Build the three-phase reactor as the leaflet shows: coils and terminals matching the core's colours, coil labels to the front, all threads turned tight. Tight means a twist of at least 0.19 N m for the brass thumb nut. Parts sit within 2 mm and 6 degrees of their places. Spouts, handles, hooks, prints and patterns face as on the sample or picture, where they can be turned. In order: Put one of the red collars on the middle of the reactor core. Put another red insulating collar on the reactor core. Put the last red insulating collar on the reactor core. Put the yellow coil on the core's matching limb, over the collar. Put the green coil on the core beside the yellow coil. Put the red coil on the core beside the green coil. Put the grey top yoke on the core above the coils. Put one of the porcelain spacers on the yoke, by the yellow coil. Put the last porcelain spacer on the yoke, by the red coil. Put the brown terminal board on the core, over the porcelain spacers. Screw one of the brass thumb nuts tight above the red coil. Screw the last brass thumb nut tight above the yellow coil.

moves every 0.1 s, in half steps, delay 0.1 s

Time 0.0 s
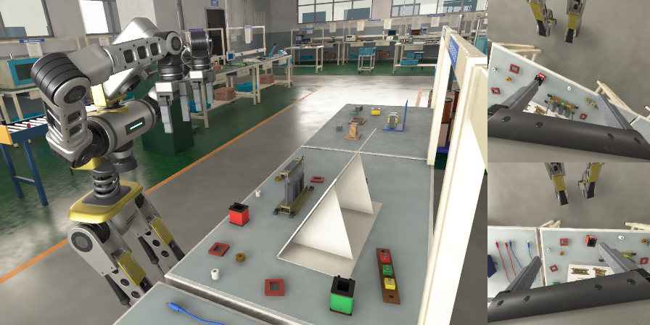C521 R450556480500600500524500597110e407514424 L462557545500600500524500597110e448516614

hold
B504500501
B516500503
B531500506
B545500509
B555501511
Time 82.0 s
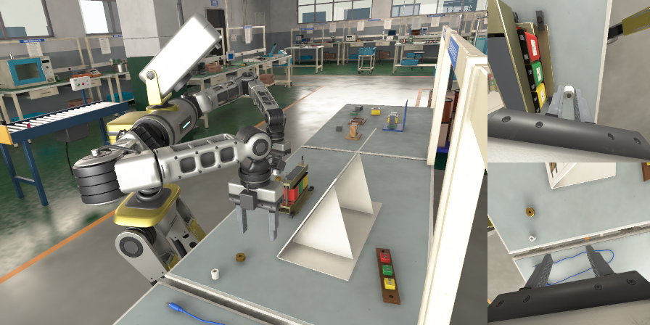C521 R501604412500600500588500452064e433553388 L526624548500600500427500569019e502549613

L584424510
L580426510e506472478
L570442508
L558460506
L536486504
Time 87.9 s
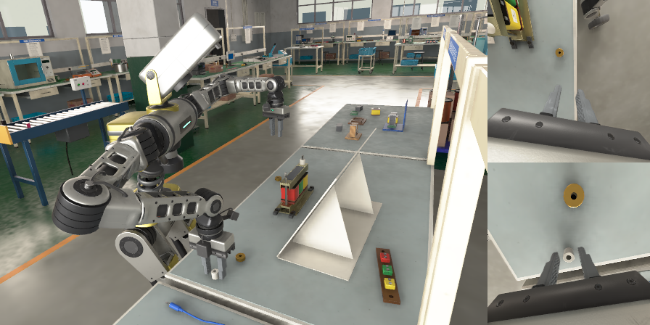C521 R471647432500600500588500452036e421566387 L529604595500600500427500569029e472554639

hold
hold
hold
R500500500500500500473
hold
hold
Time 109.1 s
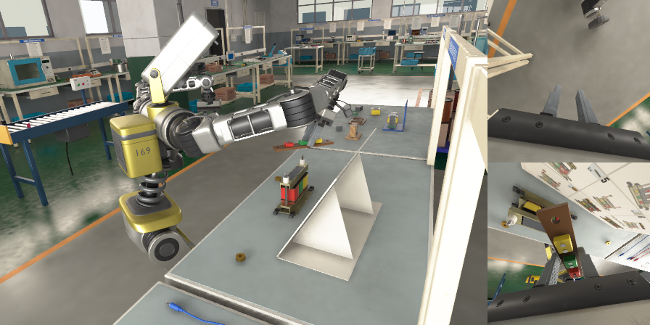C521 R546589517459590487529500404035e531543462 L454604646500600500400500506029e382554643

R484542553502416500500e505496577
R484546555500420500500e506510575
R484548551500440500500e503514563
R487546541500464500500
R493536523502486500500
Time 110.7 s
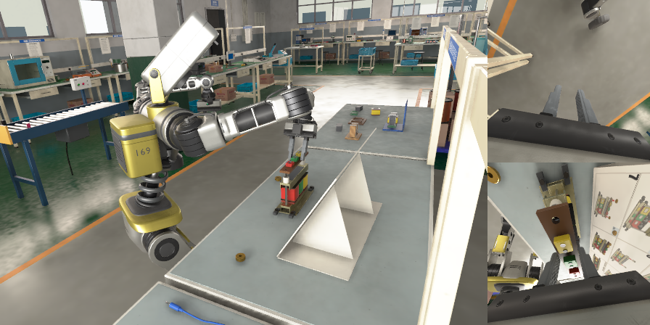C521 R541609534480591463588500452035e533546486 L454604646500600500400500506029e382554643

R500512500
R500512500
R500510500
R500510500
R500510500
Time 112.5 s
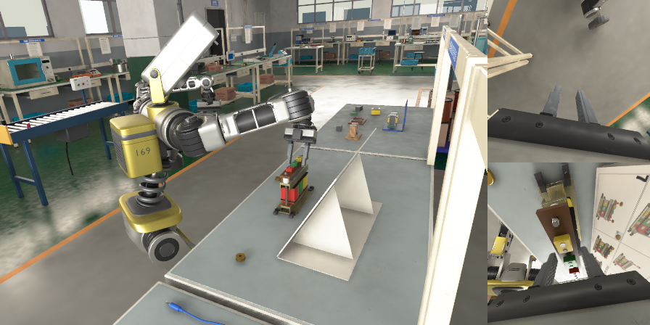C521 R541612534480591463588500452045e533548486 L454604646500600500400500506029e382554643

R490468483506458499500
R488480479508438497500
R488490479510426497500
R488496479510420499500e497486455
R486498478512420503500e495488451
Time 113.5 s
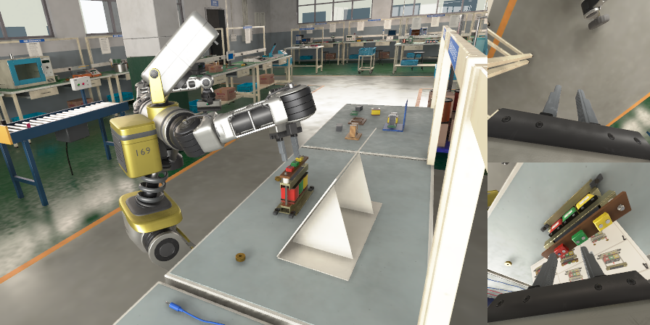C521 R535604525517596479578500563045e531542464 L454604646500600500400500506029e382554643

R484498482503454506500
R489500489502476504500
R496500496500492502500
hold
hold
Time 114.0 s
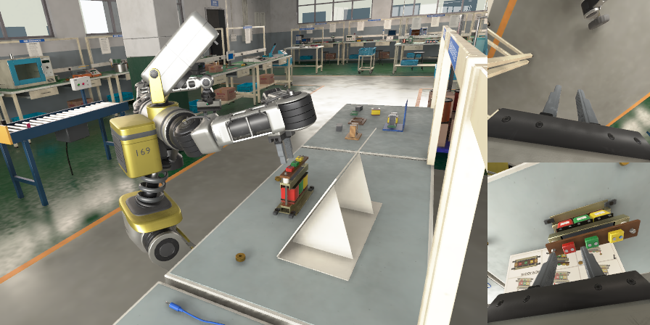C521 R532604521519598489551500586045e530544456 L454604646500600500400500506029e382554643

B500500499
B500500493
B500500483
B500500470
L502500498 B500500458
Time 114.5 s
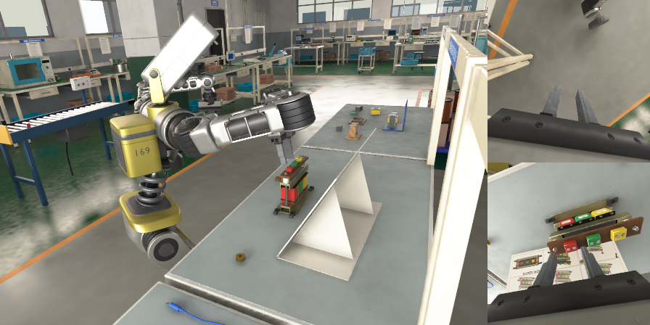C521 R532603519518598488553500585045e528544453 L457604646500600500400500508029e385554644

R500500498 B500500447
B500500438
R500500498 L502500500 B500500431
B500500426
B500500422
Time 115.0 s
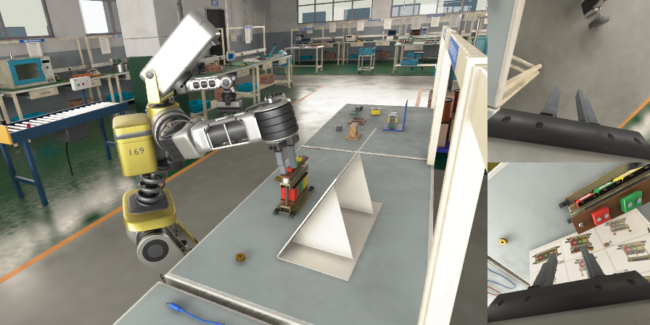C521 R529604496515598485569500572045e513545433 L482604636500600500404500528029e411554648

B500500421
B500500423
B500500426
B500500431
B500500439
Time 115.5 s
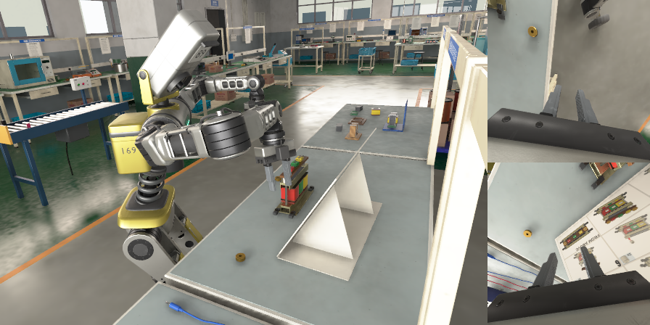C521 R519604467510598481587500550045e485545411 L513604614500600500416500554029e449554646

B500500448
B500500459
L498500501 B500500470
R501500502 B500500483
L499500503
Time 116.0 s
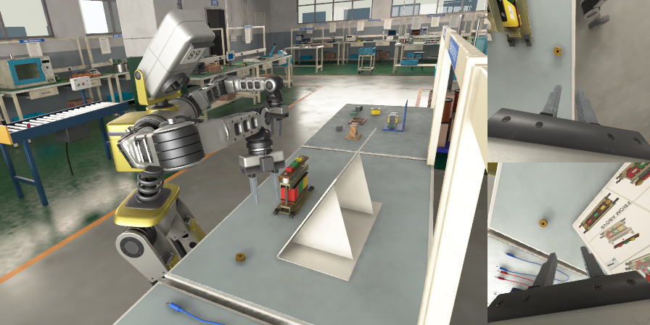C521 R508604450507598480594500533045e465545401 L528604596500600500427500568029e471554639

L499500503
hold
hold
R500500500
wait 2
R484522498504496502500
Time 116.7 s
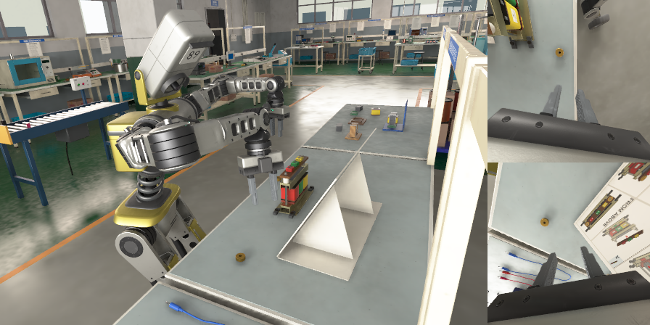C521 R508604449507598479595500532045e464544401 L529604595500600500427500569029e472554639

R466546496508492502500
R448570494513486506500
R436584495517480508500
R437594496521476510500
R443594497520478508500
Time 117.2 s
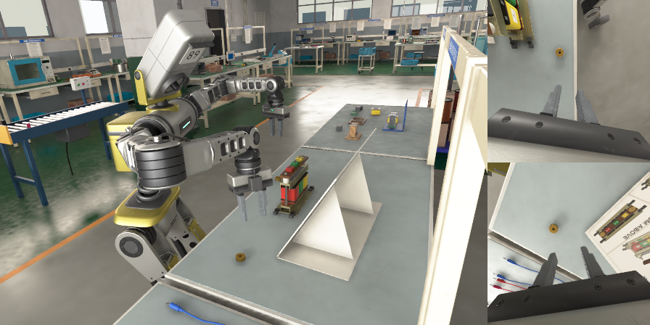C521 R498617448505599489591501542045e456553394 L529604595500600500428500569029e472554639

R460584498514484507500e468530485
R476568499508492504500e489520495
R490546499
R494528499
R499516498500500500500
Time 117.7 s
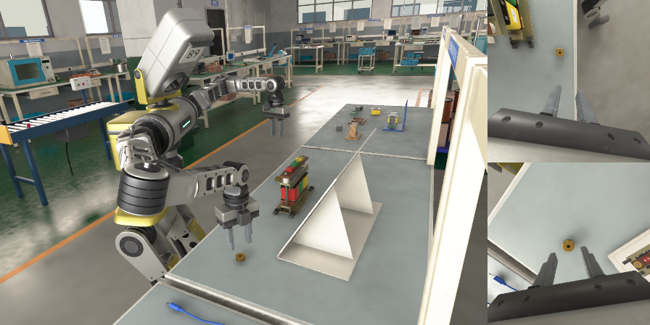C521 R488637448500600500585500552045e449561391 L529604595500600500428500569029e472554639

R502510499
hold
hold
hold
R501508502
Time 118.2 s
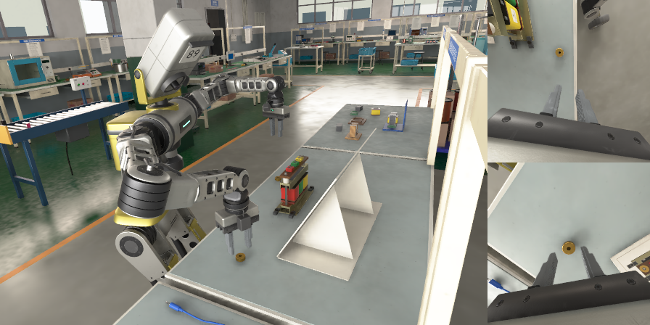C521 R488640448500600500585500552045e450562391 L529604595500600500427500569029e472554639

R501518502
R500524500
R498526501
R498522501
R500516500
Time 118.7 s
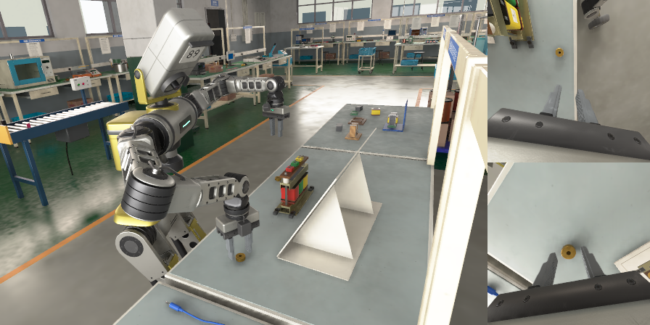C521 R488645448500600500585500552045e451564391 L529604595500600500427500569029e472554639

hold
R500504500
hold
hold
hold
R500500500500500500471
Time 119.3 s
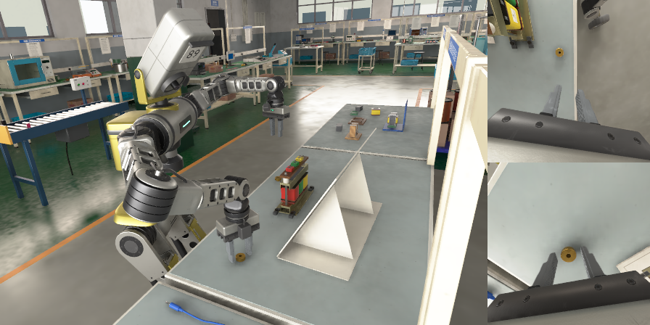C521 R488646448500600500585500552045e452565392 L529604595500600500427500569029e472554639

hold
hold
hold
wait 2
R506478508500498500500
R514454522500492500500
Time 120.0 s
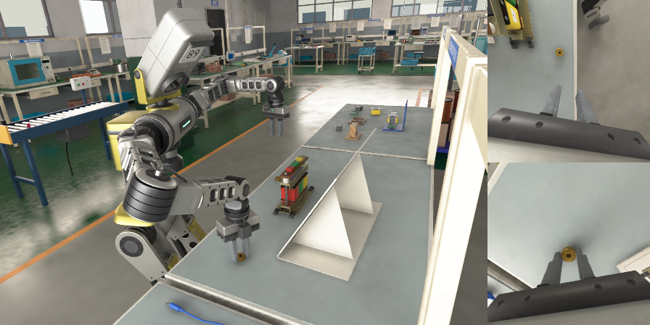C521 R488646448500600500585500552027e452565392 L529604595500600500428500569029e472554639

R532442548500472500500
R547442574500450500500e586464546
R556442588500436500500e597462558
R557442589500430500500e588466564
R554442589500428500500e579470568
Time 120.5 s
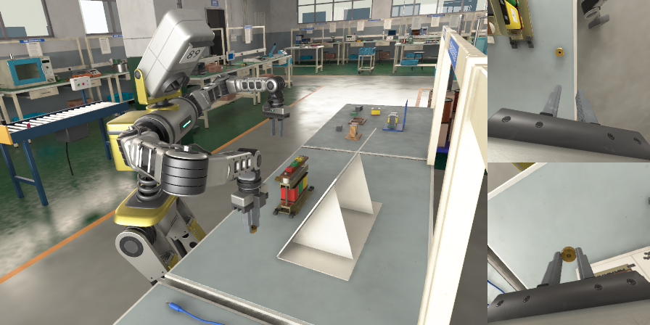C521 R499631465500600500559500581027e467558400 L529604595500600500427500569029e472554639

R556444588500428500500e571472573
R557444589502430499500e563476576
R557444589502430499500e557478582
R556444588500428500500e551478584
R556444588500428500500
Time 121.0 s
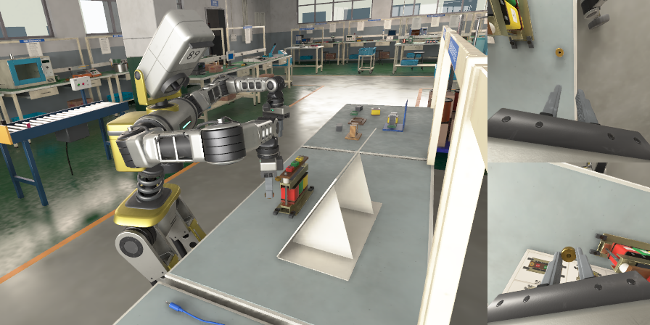C521 R514616488500600500497500600027e486551420 L529604595500600500427500569029e472554639

R555446586502432499500
R552450581502440499500
R543464568500458500500
R533480553499478498500
R520500530
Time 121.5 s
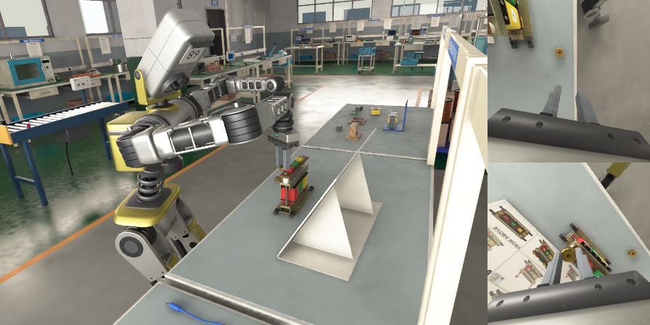C521 R527604509499600500449500586027e496547442 L529604595500600500427500569029e472554639

R511512512
R504514502
R500510500
hold
R499502498
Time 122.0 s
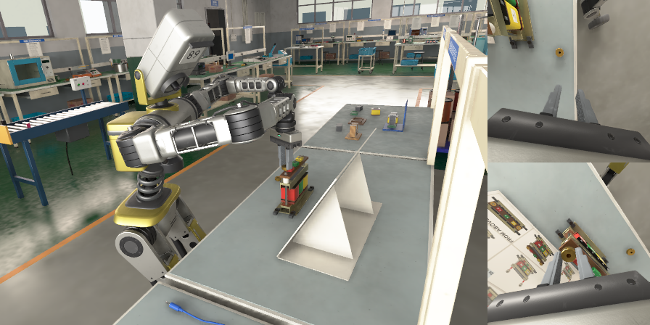C521 R529606512500600500448500585027e497549447 L529604595500600500428500569029e472554639

hold
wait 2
R500504500501500502500
R500508500
R500510500
R500510500
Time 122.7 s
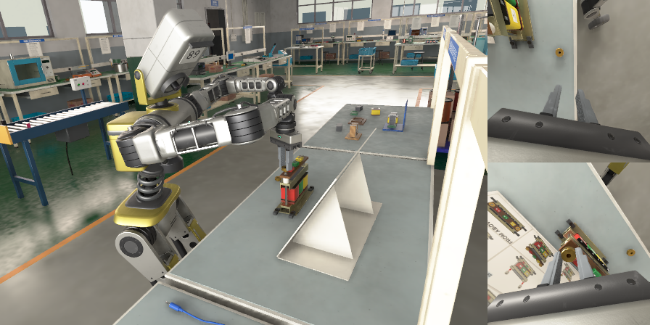C521 R529607512500600500448500585027e497549447 L529604595500600500427500569029e472554639

R500510500
R500508500
R500506500
hold
hold
R502504499500546500500
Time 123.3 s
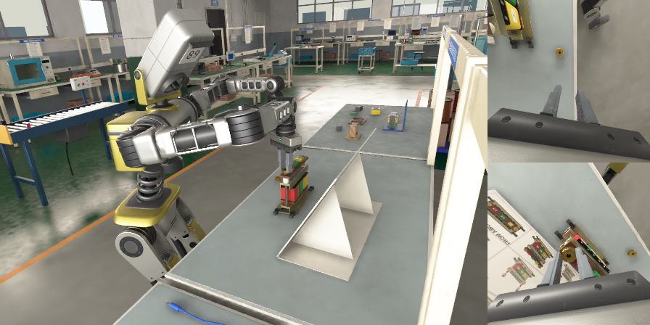C521 R529609512500600500448500585027e497550447 L529604595500600500427500569029e472554639

R502502499500592500500
R502502499498612501500e497486502
R502502499498614501500
R501502497500616500500
R501502497499616498500
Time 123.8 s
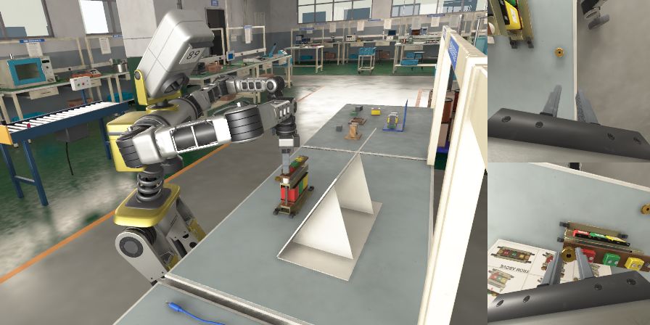C521 R529609512499600500518500598027e497548448 L529604595500600500427500569029e472554639

R501502497497614499500e496480505
R501502497498614501500
R501502497498614501500
R501502497498614501500
R501502497498616501500e494476509
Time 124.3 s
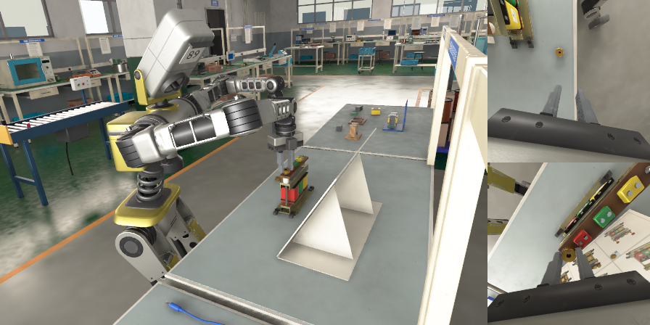C521 R529609512500600501594500534027e496544448 L529604595500600500427500569029e472554639

R501500497498616501500
R501500497498614501500
R499500498498614501500
R499500498498614501500
R499500498498614501500
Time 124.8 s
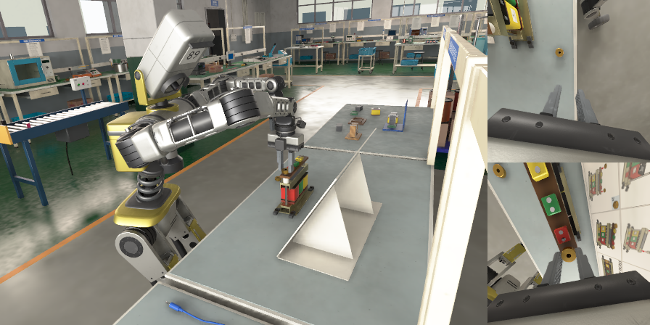C521 R529609512500600501577500436027e495539450 L529604595500600500427500569029e472554639

R499500498498614501500
R499500498498614501500
R499500498498614501500e489472517
R499500498498614501500
R499500498498614501500
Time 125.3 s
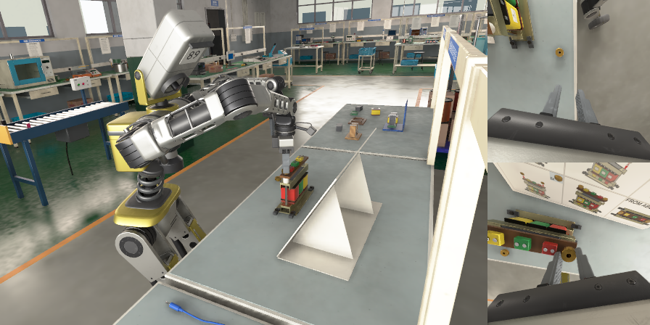C521 R529609512500600500484500401027e493533453 L529604595500600500427500569029e472554639

R499498498498614501500
R499498498498614501500
R499498498498614501500
R499498498498614501500
R499498498498606501510
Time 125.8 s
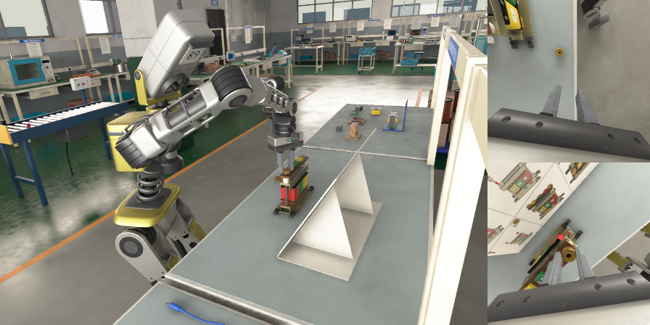C521 R529609512500600501407500464027e490527457 L529604595500600500427500569029e472554639

R500498500498568501508
hold
R500500500
R500500500500492500500
R500500500500450500500
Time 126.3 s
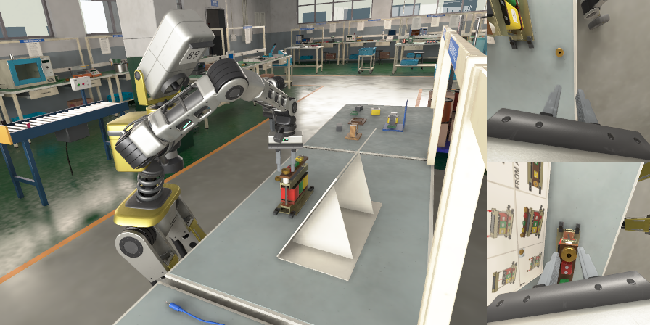C521 R529609512499600500401499514035e488524460 L529604595500600500428500569029e472554639

R500500500500404500500
R500502500500382500500
R500500500500380500500e511522481
R500500500500378500500
R500500500502378499500
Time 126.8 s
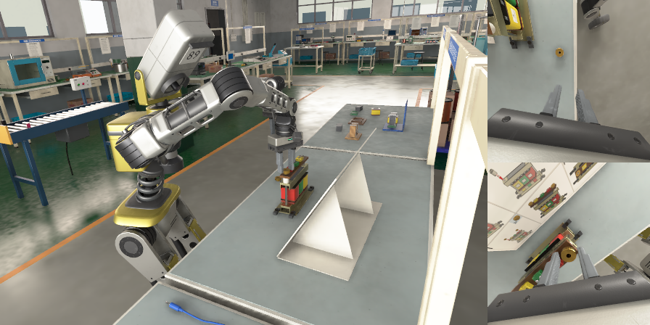C521 R529609512499600500420499440035e491529456 L529604595500600500428500569029e472554639

R500500500500378500500
R500500500500378500500
R500500500500378500500
R500500500501378502500e507520488
R500500500501378502500
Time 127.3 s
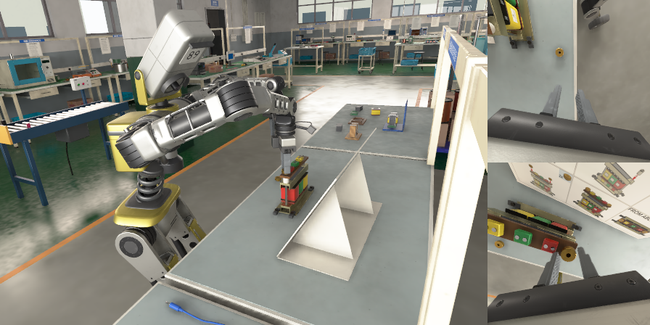C521 R529609512500600500519500402035e494536452 L529604595500600500427500569029e472554639

R500500500502380499500
R500500500500380500500
R500500500500378500500
R500500500500378500500
R500500500500378500500e503514493
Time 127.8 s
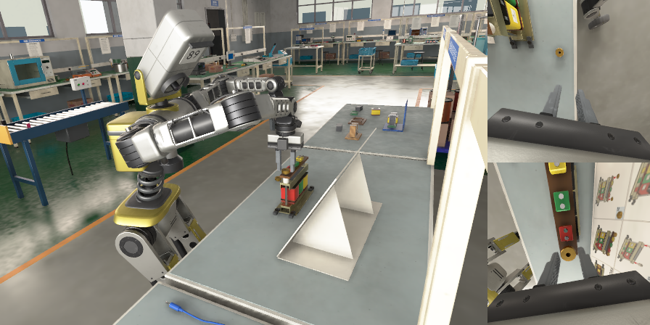C521 R529609512500600500596500474035e495542449 L529604595500600500428500569029e472554639

R500500500500378500500
R500500500501378502500
R500500500501378502500
R500500500500378500500
R498500501500378500500
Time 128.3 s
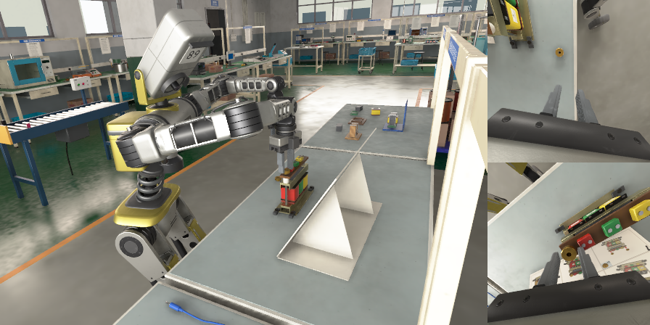C521 R529609512499600500566500575035e497546448 L529604595500600500428500569029e472554639

R500500500500378500500e501508497
R502500499500378500500
R500500500500378500500
R498500501501378502500
R500500500501386502500
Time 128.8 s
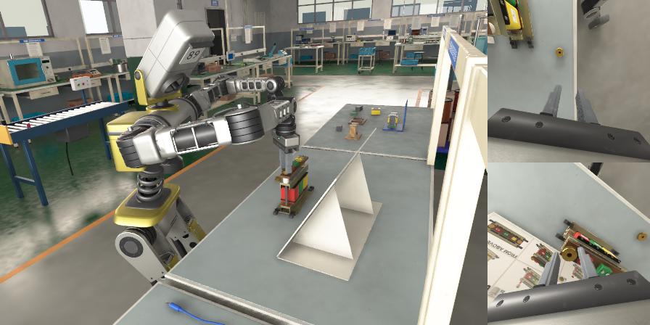C521 R529609512500600500462500592035e497550447 L529604595500600500427500569029e472554639

R502500499500428500500
hold
R500500500500496500500
hold
hold
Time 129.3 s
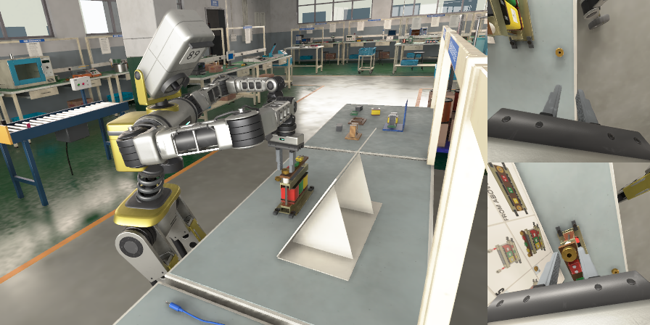C521 R529609512499600500419500559035e497552447 L529604595500600500427500569029e472554639

hold
R498500501501500497482
hold
R500500500500500500500
hold
R501500502500508500500
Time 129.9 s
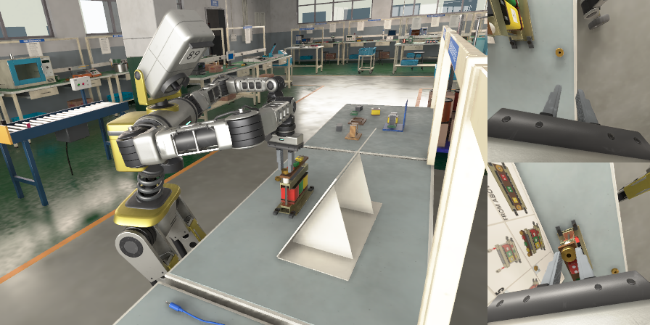C521 R529609512500600500419500559027e497552447 L529604595500600500428500569029e472554639

R501500502500548500500
R500500500500594500500e498488501
R500500500500616500500
R502500499500620500500
R502500499500620500500e497484502
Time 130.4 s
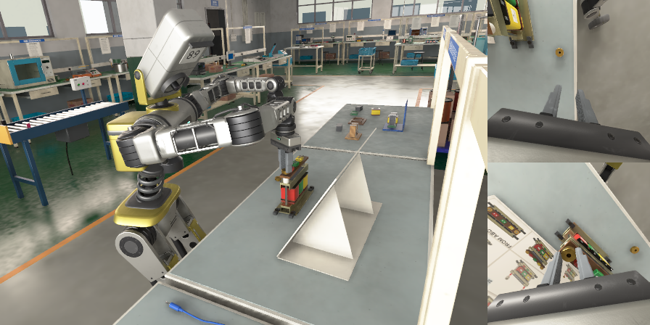C521 R529609512500600500463500593027e497550447 L529604595500600500428500569029e472554639

R502500499500620500500
R502500499500620500500
R502500499500620500500
R502500499500620500500
R502500499499620498500e495480503
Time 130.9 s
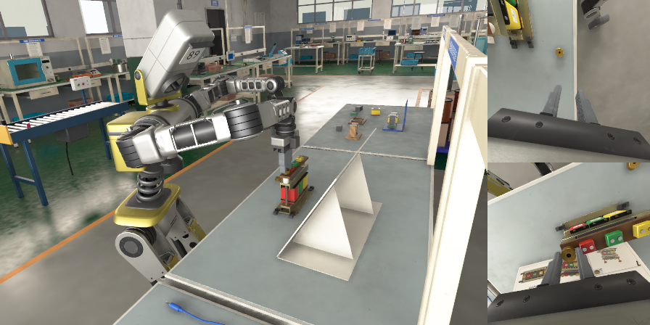C521 R529609512500600500566500576027e496547448 L529604595500600500427500569029e472554639

R502500499499620498500
R501500497500620500500
R501500497500622500500e494478506
R501500497498622501500
R499500498498620501500
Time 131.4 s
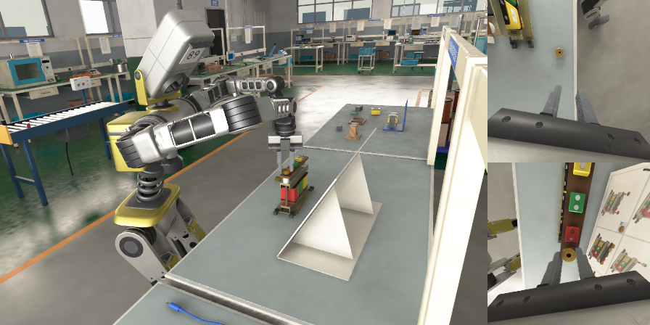C521 R529609512500600501597500476027e495542449 L529604595500600500427500569029e472554639

R499500498500620500500
R499500498500620500500
R499500498498620501500e492474513
R499500498498620501500
R499500498500620500500
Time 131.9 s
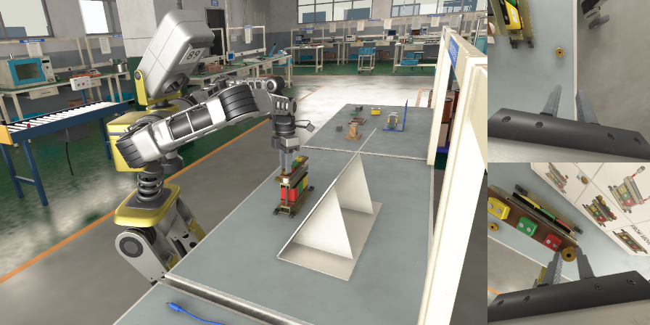C521 R529609512500600500523500403027e494536451 L529604595500600500427500569029e472554639

R499500498500620500500
R500500500500620500500
R500500500500620500500e488470522
R500500500500620500500
R500500500500620500500
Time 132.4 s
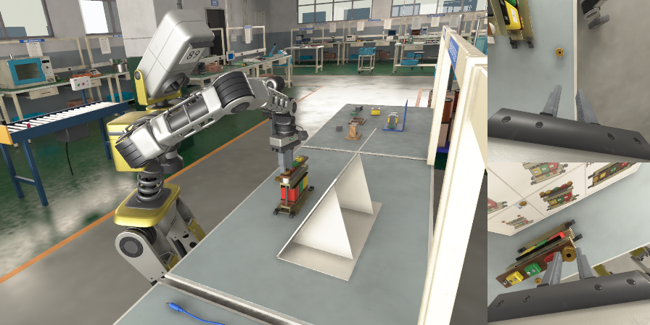C521 R529609512500600500424500436027e491530455 L529604595500600500428500569029e472554639

R500500500500612500510
R500500500500572500508
hold
R500500500500504500500
R500500500500492500500
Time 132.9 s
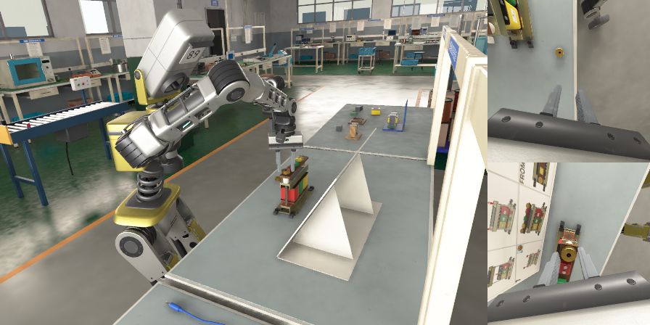C521 R529609512500600500400500506035e489525459 L529604595500600500428500569029e472554639

R500500500500450500500
R500500500500406500500
R500500500500384500500
R500500500500382500500
R500500500500380500500
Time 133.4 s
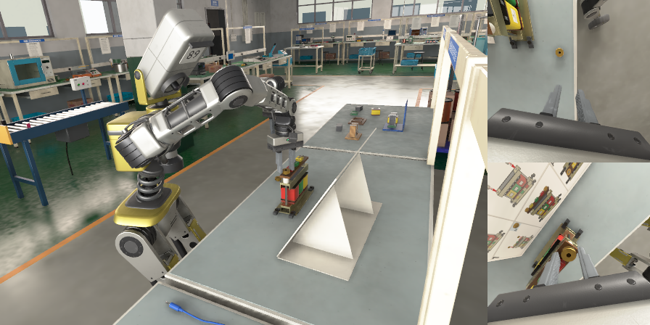C521 R529609512500600500412500452035e491529456 L529604595500600500428500569029e472554639

R500500500500380500500
R500500500500380500500e507520488
R500500500500380500500
R500500500500380500500
R500500500500380500500
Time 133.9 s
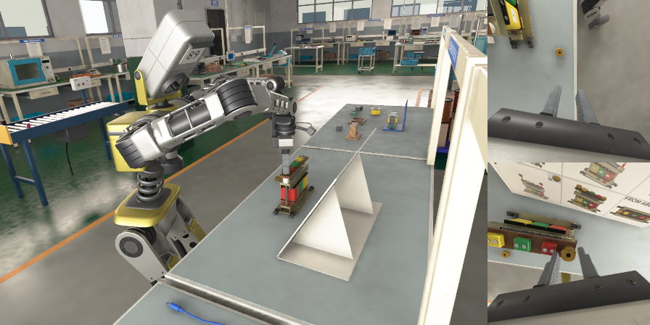C521 R529609512500600500503500400035e493535452 L529604595500600500427500569029e472554639

R500500500500380500500
R500500500500380500500
R500500500500380500500
R500500500500380500500e504514495
R500500500500380500500
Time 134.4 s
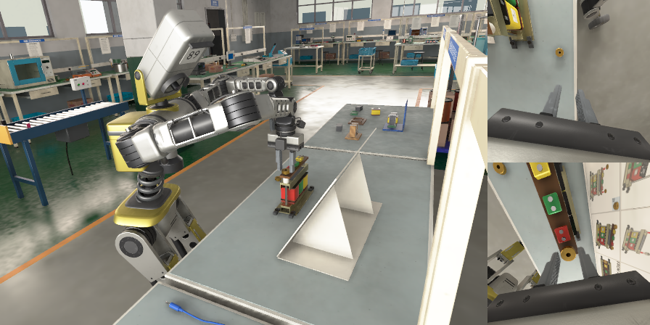C521 R529609512500600500590500457035e495542449 L529604595500600500427500569029e472554639

R500500500500380500500
R500500500500380500500
R498500501500380500500
R498500501500380500500
R500500500500380500500e501512494
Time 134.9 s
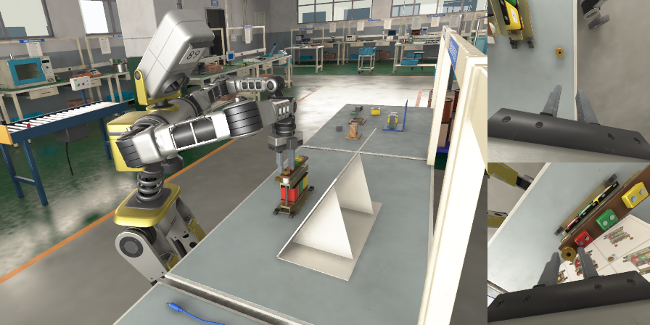C521 R529609512500600500579500561035e496546448 L529604595500600500428500569029e472554639

R502500499500380500500
R500500500500380500500
R500500500500380500500
R500500500500380500500
R500500500500380500500e501506497
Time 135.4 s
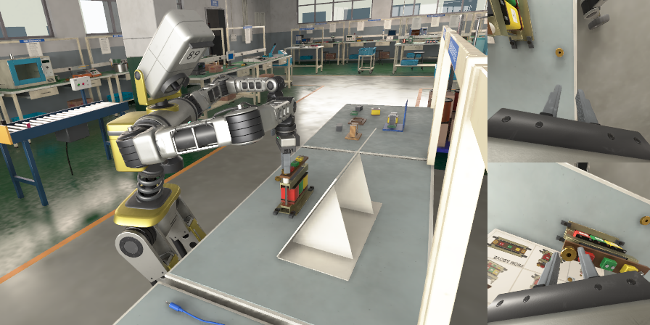C521 R529609512500600500482500598035e497550447 L529604595500600500427500569029e472554639

R500500500500390500500
R500500500500430500500
R500500500500472500500
hold
hold
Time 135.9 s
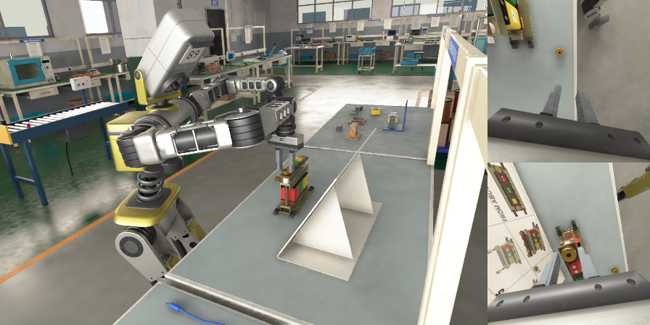C521 R529609512500600500420500559035e497551447 L529604595500600500428500569029e472554639

hold
R500500500500502500482
hold
hold
hold
R500502500500508500500
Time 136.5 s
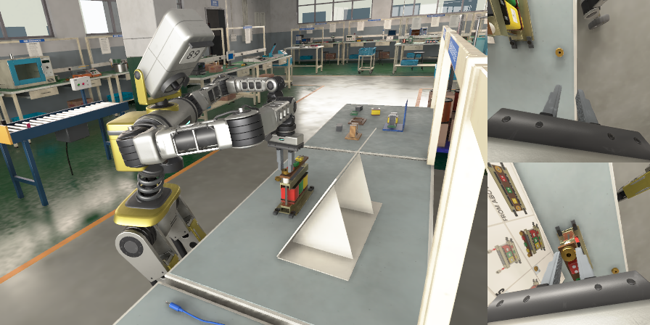C521 R529609512500600500420500560027e497551447 L529604595500600500427500569029e472554639

R500502500500548500500
R502502499498592501500
R502502499498614501500
R502502499500620500500
R502502499499620498500e497482502
